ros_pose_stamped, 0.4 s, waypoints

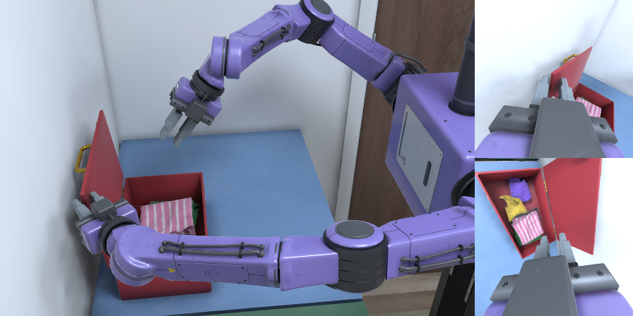R 642 -67 315, 58 2 -81, 81 2 58, 23. L 797 92 273, 54 -83 -14, -83 -55 4, 24. Base. Camera 560 856 890, -5 -82 -57, -100 7 -2
right_pose: {position: {x: 0.6416, y: -0.0674, z: 0.3146}, orientation: {x: 0.665, y: 0.681, z: 0.220, w: 0.214}}
right_gripper: {position: 0.0227}
left_pose: {position: {x: 0.7974, y: 0.0922, z: 0.2725}, orientation: {x: 0.670, y: -0.346, z: 0.572, w: 0.323}}
left_gripper: {position: 0.0238}
base: {forward: 0.0000, left: 0.0000, turn_left: 0.000}

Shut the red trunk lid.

right_pose: {position: {x: 0.6414, y: -0.0668, z: 0.3150}, orientation: {x: 0.665, y: 0.681, z: 0.220, w: 0.214}}
left_pose: {position: {x: 0.7814, y: 0.0905, z: 0.2728}, orientation: {x: 0.646, y: -0.386, z: 0.592, w: 0.288}}
left_gripper: {position: 0.0209}
base: {forward: -0.0001, left: 0.0000, turn_left: 0.000}
